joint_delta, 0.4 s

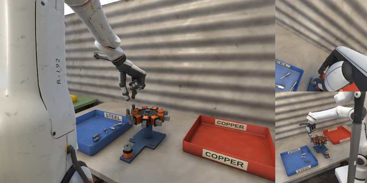R joints -40 6 104 -47 53 45, 558 327 204, 0 0 -100, 100 -1 0, 6, tips 21 46 177, 22 86 178, 9 62 106, -14 58 94, -30 55 85. Torso joints 519. Base. Camera 33 -207 414, 71 66 -24, 67 -74 -3

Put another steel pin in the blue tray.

R516503534499454526501t500500500i500501500m500499500r500500500l501500499 B500500500
